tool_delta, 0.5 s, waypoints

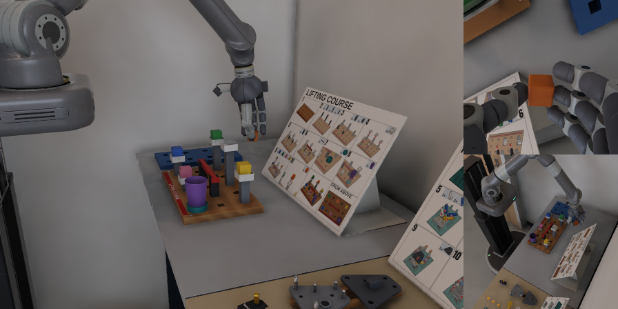R 62 351 1265, 14 99 4, 19 -7 98, 26, tips 0 -26 176, 30 22 177, 0 24 178, -30 20 178. Base. Camera 1282, 0 32 95, 100 1 0

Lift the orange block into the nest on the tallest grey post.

R533405428496503459485t500504499i500500500m500496499r500500500 B499500500
